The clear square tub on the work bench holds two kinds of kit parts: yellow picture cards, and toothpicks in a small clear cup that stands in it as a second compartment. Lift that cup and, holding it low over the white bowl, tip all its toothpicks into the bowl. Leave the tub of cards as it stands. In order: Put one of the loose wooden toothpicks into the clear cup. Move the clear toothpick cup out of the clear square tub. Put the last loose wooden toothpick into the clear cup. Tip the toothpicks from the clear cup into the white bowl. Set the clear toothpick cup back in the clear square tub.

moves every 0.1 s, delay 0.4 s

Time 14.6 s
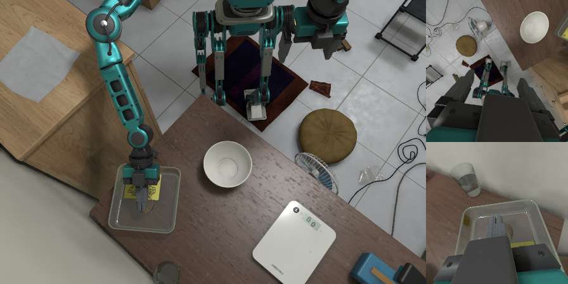C570 R446739285496556417400500505001e429671391 L550656359500600500400500492094e608607404

hold
R500500500
R500496502
R499491505501501500500
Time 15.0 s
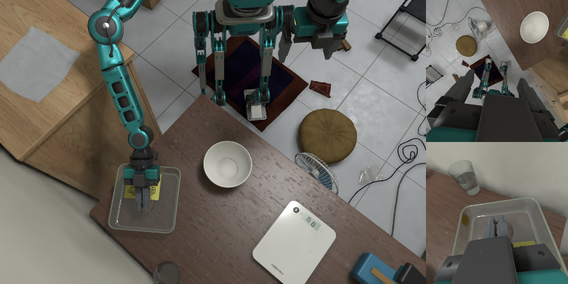C570 R446740285496556417400500505012e430671391 L550656359500600500400500492094e608607404

R497485509504505498500
R496483513507509496504
R494488516510513495500
R493494516513517494500
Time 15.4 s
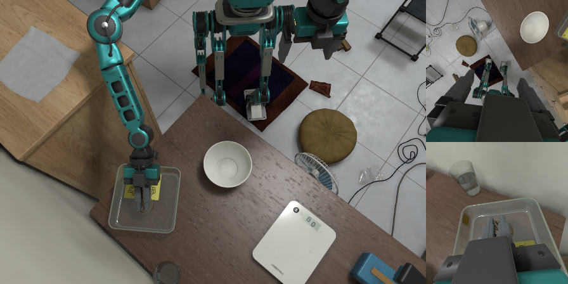C570 R446738286496556417400500505012e428670391 L550656359500600500400500492094e608607404

R494499515514518494500
R495502514514518494500
R495504513514518493500
R496506513514518493500
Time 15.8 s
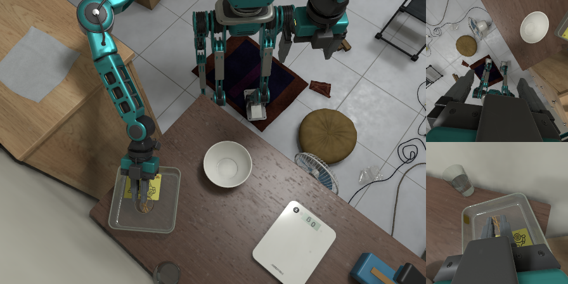C570 R443733292486568428403506525016e426661392 L550656359500600500400500492094e608607404

R496509512514517493500
R496512511514518493500
R497515509513517494500
R499517507512516494500
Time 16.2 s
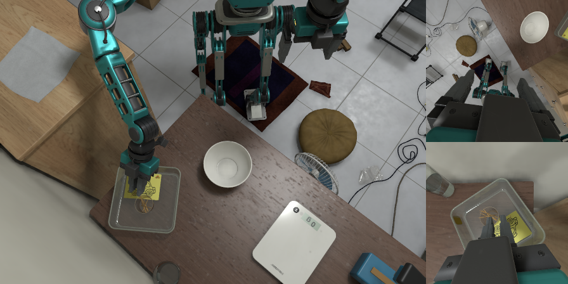C570 R441734298477583450415507552016e430659389 L550656359500600500400500492094e608607404

R499518504510513495500
R500517502507508497500
R500513500503504499500
R499508499
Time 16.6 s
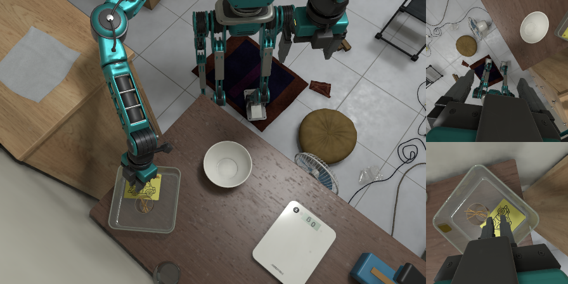C570 R440741303476594474432503573016e438663384 L550656359500600500400500492094e608607404

R499503499500500500500
hold
hold
hold
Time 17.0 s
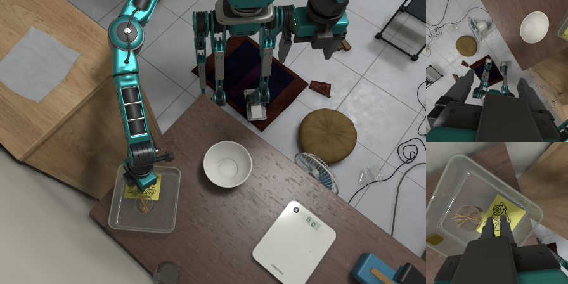C570 R440747303477596482438500579016e444668381 L550656359500600500400500492094e608607404

R500501500
R499504499
R499506499
R500505499
R499505499
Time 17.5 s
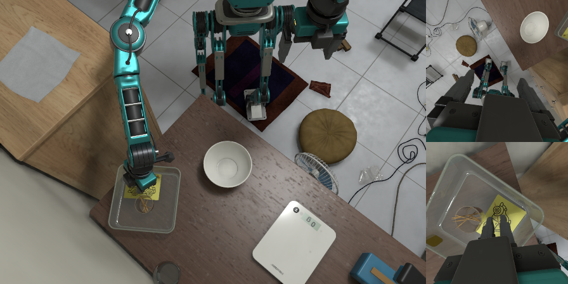C570 R440747303477596482438500579016e445669381 L550656359500600500400500492094e608607404

R499506499
R499506499
R499505499
R500504500
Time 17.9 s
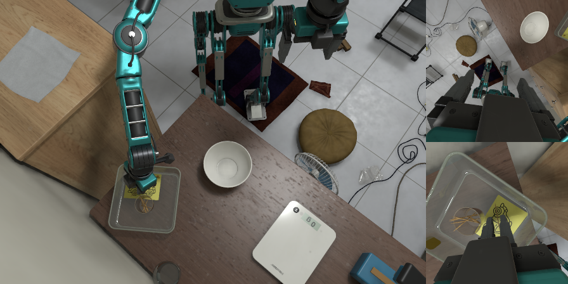C570 R439749302477596482438500579016e447671381 L550656359500600500400500492094e608607404

R500504500
R500503500
R500502500
R500502500
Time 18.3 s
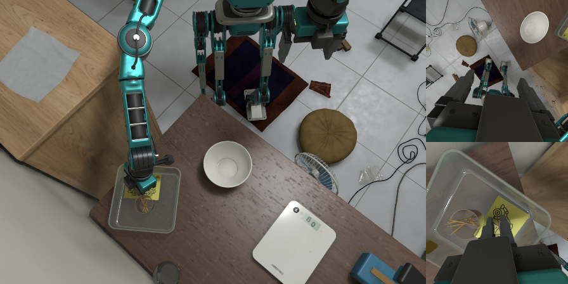C570 R439751302477596482438500579016e449672381 L550656359500600500400500492094e608607404

R500502500
R500503500
R500504500
R500500500
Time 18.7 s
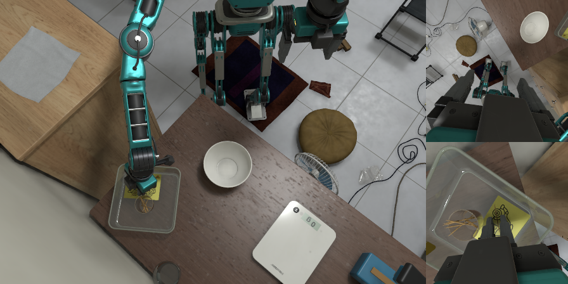C570 R439753302477596482438500579016e449673380 L550656359500600500400500492094e608607404

hold
hold
hold
R500501500
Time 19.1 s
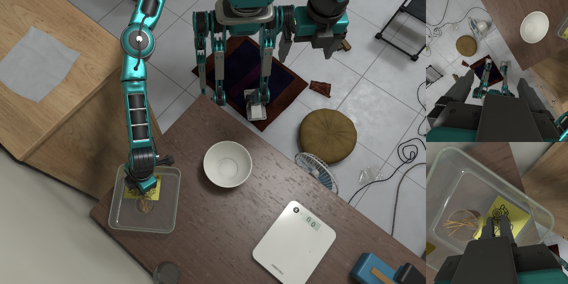C570 R439753302477596482438500579016e450673380 L550656359500600500400500492094e608607404

hold
R500501500500500500492
R500501500500500500492
R500501500500500500494
hold
R500501500500500500495
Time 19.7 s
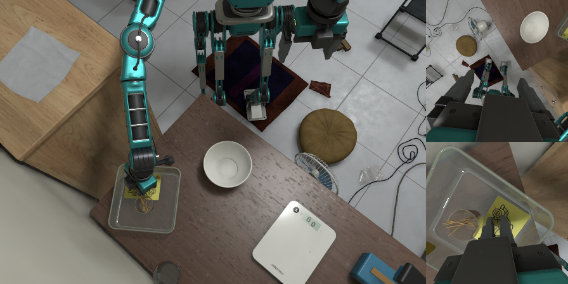C570 R439753302477596482438500579013e449673380 L550656359500600500400500492094e608607404

hold
hold
hold
hold
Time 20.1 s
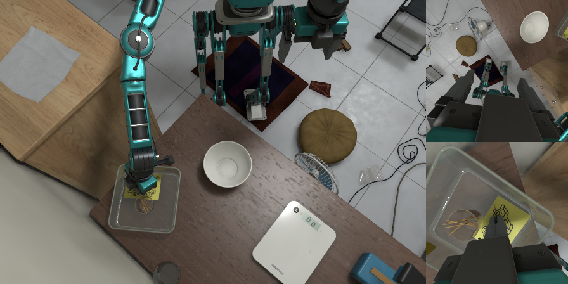C570 R439753302477596482438500579000e449673380 L550656359500600500400500492094e608607404

hold
hold
R500498500
R500495500
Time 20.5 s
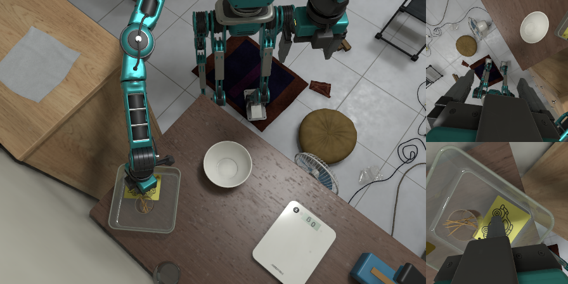C570 R439753302477596482438500579000e449673380 L550656359500600500400500492094e608607404

R500488500
R500481500499500501500
R501477498496496503500
R503475495492492505500
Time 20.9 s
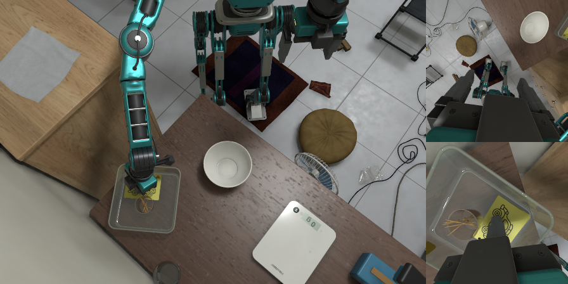C570 R439752302477596482438500579000e449673381 L550656359500600500400500492094e608607404

R503476493489490507500
R504479491488488508500
R505483490487487509500
R506486490487486509500
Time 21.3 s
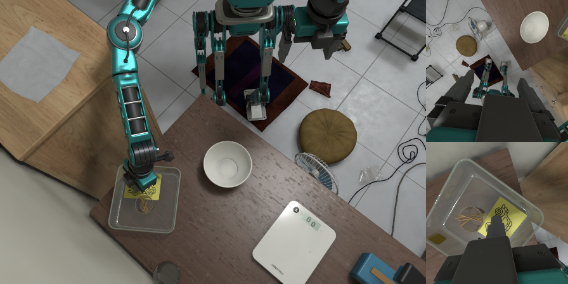C570 R440742301474593474433502575000e441665383 L550656359500600500400500492094e608607404

R506489490487486509500
R506491489486486509500
R506495488486487509500
R506499488486487509500
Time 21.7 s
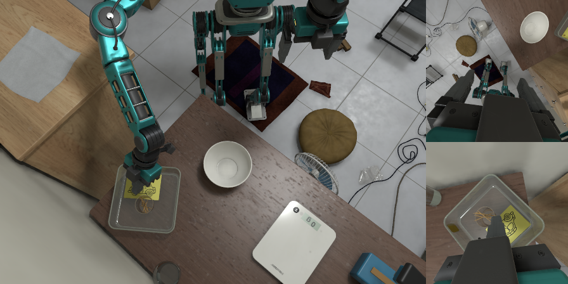C570 R442734297469582451419505559000e434658386 L550656359500600500400500492094e608607404

R505503490488488508500
R504505491491491506500
R502506493494494504500
R502505495497497502500
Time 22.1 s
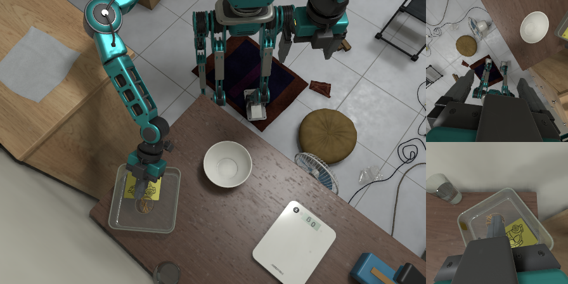C570 R445732292471565430408503540000e432659387 L550656359500600500400500492094e608607404

hold
hold
R499500500
hold
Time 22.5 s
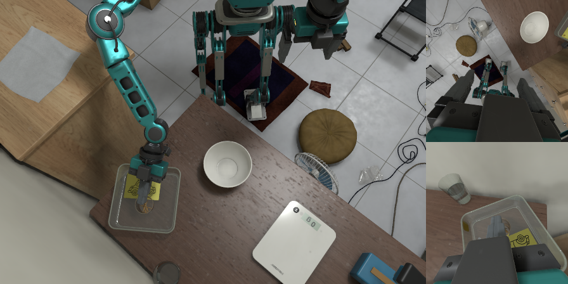C570 R446734289475556421405500531000e432663387 L550656359500600500400500492094e608607404

hold
hold
hold
hold
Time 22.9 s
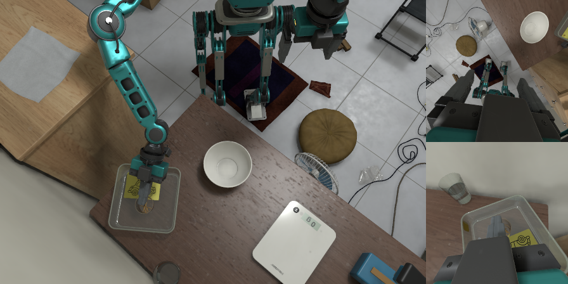C570 R446734288475556421405500531000e432663387 L550656359500600500400500492094e608607404

hold
hold
hold
hold
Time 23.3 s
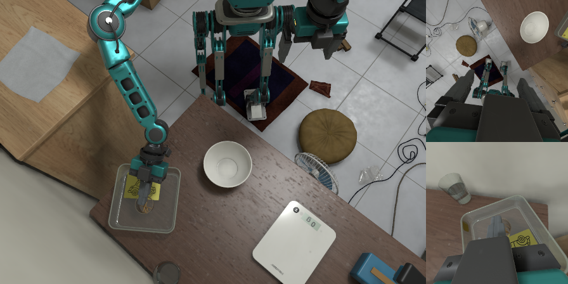C570 R446734288475556421405500531000e432663387 L550656359500600500400500492094e608607404

hold
hold
hold
hold
hold
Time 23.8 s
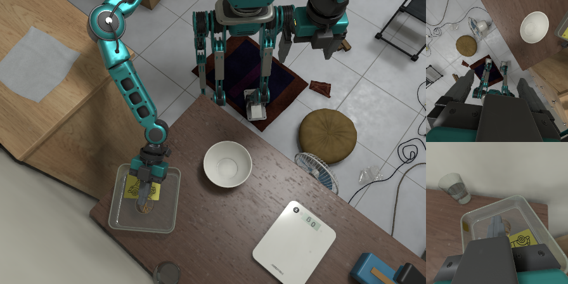C570 R446734288475556421405500531000e432663387 L550656359500600500400500492094e608607404

hold
hold
hold
hold
hold
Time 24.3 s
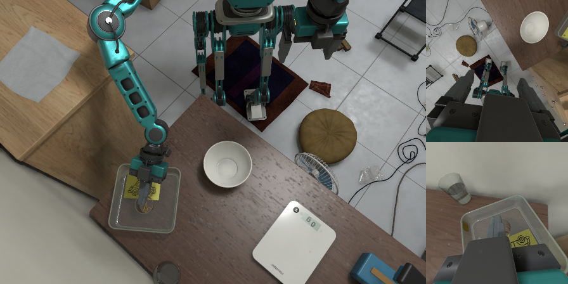C570 R446734288475556421405500531000e432663387 L550656359500600500400500492094e608607404

hold
hold
hold
hold
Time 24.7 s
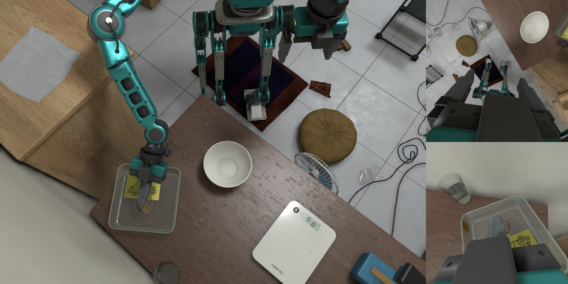C570 R446734288475556421405500531000e432663387 L550656359500600500400500492094e608607404

hold
hold
hold
hold
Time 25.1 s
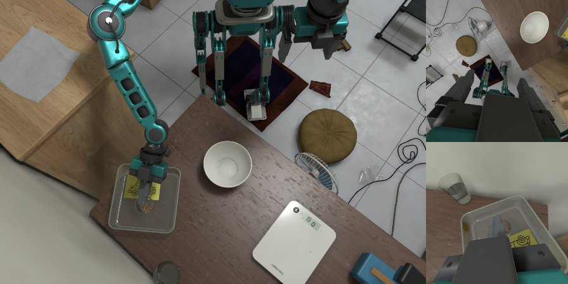C570 R446734288475556421405500531000e432663387 L550656359500600500400500492094e608607404

hold
hold
R500500500501499500540
R500500500502498500540
